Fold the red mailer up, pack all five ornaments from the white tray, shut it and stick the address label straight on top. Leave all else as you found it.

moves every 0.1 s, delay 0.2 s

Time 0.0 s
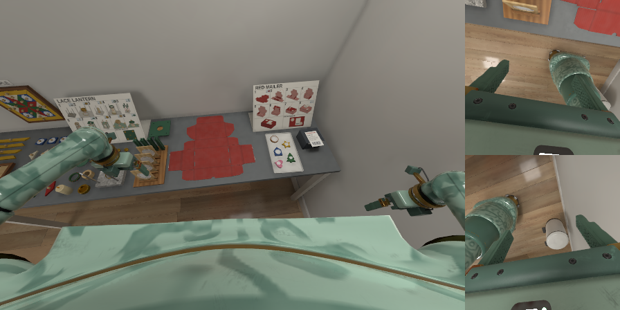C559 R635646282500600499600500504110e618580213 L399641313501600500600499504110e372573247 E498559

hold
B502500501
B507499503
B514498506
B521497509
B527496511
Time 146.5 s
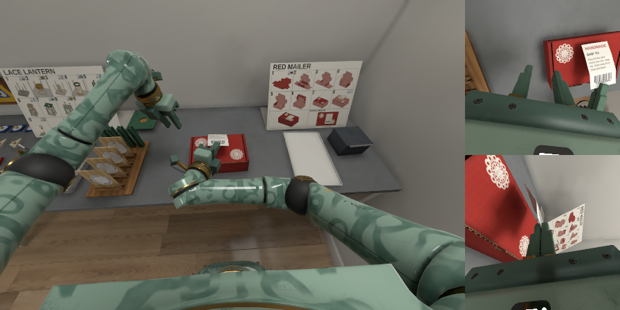C553 R484606341528524593506403523000e542590287 L446596355516597515596488475035e403568288 E497553

hold
hold
L500499499
hold
hold
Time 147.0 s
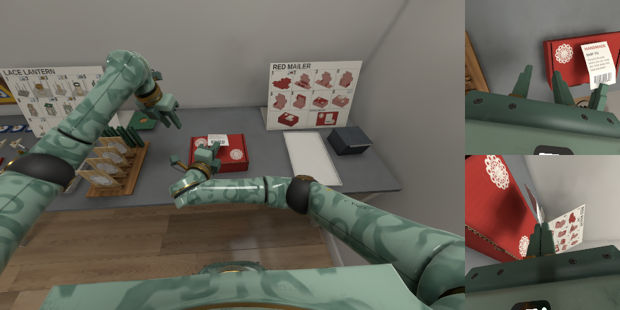C553 R484606341527524593507403523000e542590287 L446596355516597516596488475035e402568288 E497553

hold
R501508501 L512503502499495502500
R501517501 L524506504499490504500
R501519500 L531508506499488505500
R501516498 L530508506499488504500
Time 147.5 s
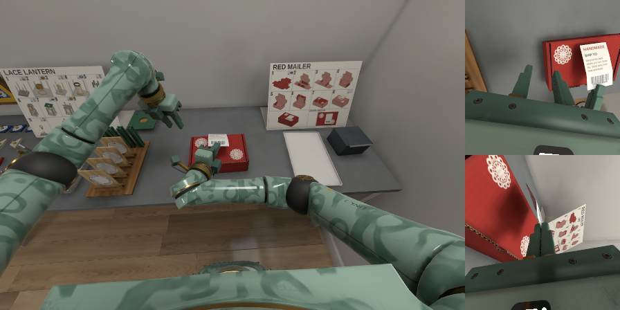C553 R484607341527524593506403523000e542590287 L447597355515598515597489477035e404568289 E497553

R500513497 L529508505499488504500
R500512496 L529508505499488504500e530500510
R500512497 L530508505499488504500
R501511497 L528508504499489504500
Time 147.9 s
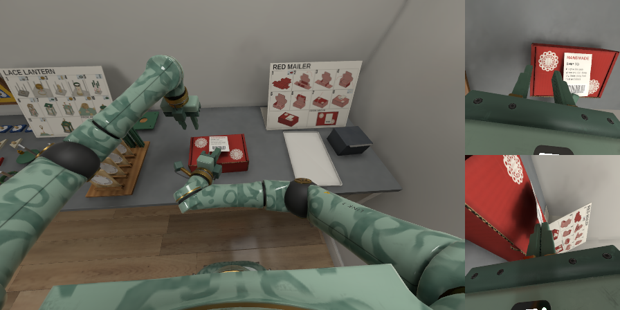C553 R484615341527524593506403523000e542591286 L459600358506599515600495495035e414567294 E497553

R500507498 L518504502500493503500
R500502498
hold
hold
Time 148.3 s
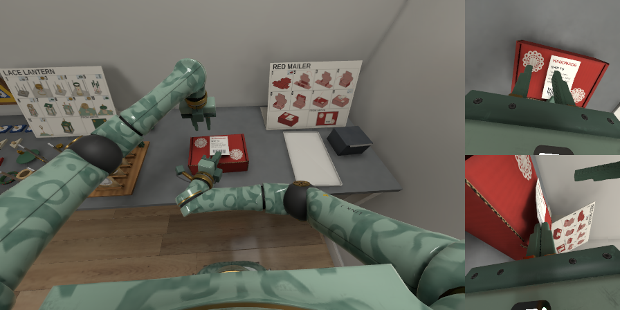C553 R484619340527524593507403523000e541592284 L470603360498599514600500510035e426565298 E497553

L516517501
L530533502
L532538501
L524533500
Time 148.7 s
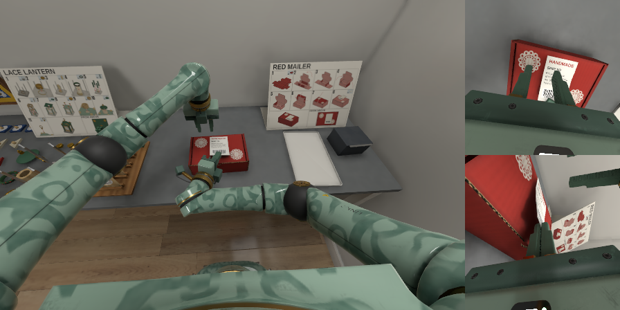C553 R485619340527524593506403523000e541592285 L474608360498599514599500510035e428566298 E497553

L513527500
R500499500500500500514 L505520500
R500497500e499497503 L502511499
R499494498 L500504499
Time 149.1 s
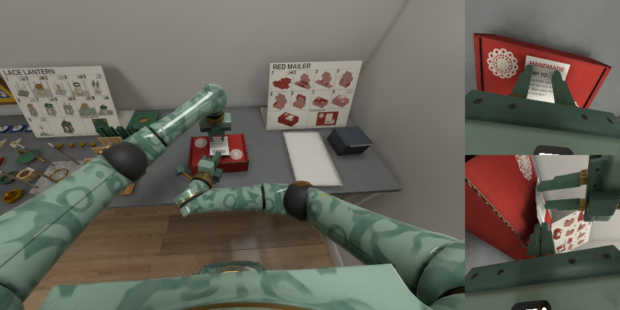C553 R484619340527524593507403523000e541592284 L482620361498599513599501510035e438570297 E497553

R496493489
R496492479500500500504
R511493483499499500500
R529493495498498500506
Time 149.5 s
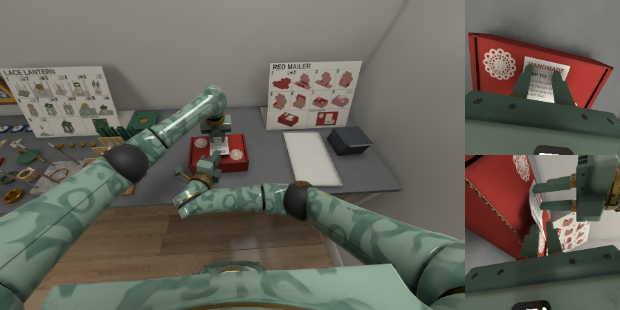C553 R484617337527524593507403523018e541592285 L483622361499599514600500510035e439571296 E497553

R543493506498497501500e549498512
R549494512497496501506e556490516
R552494515497496501500e560484515
R552493516497496501506e559479513 L500502499
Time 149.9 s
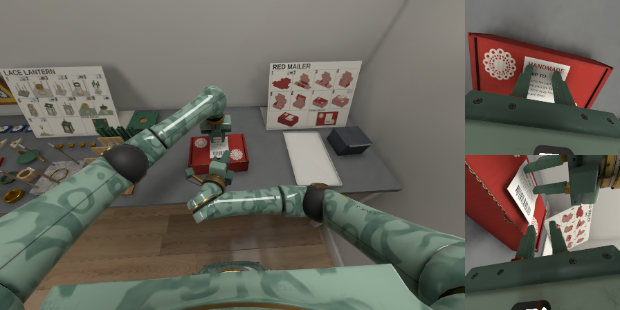C553 R493614335523527593507404526024e553595285 L483622361499599514599500510035e438571296 E497553

R547488520495495500500e555470514 L500495496
R542483524493494500507e553461515 L501488490
R538479525492493501500e550454513 L502488480500500500500
R537479524492492501507 L502497472
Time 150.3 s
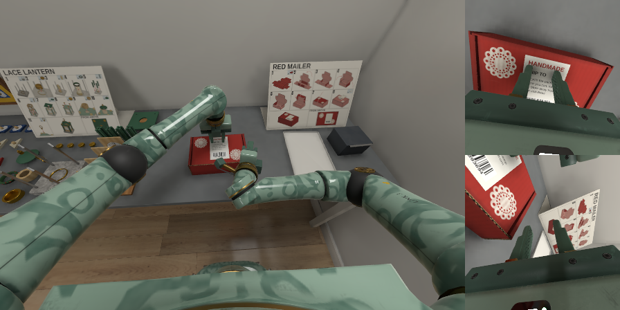C553 R516610342515534593505406533043e577586290 L483621360499599514599500510035e438572296 E497553

R538478525492492501500 L501509479
R536480524493493501500 L500514490
R522487515496495501500 L501502494
R508494505 L501488490
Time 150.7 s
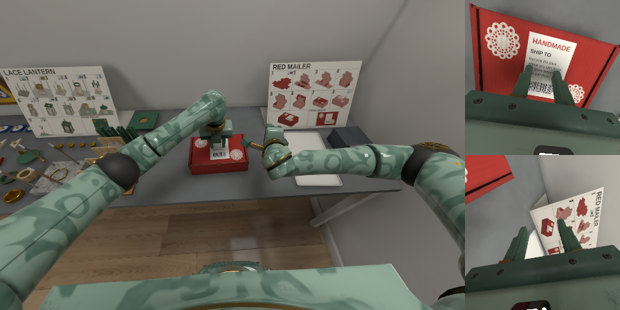C553 R532602353505544589502410544050e598567294 L484621352499599514599500510035e433576294 E497553

L501488480
L502499472
L502511479
L501516491
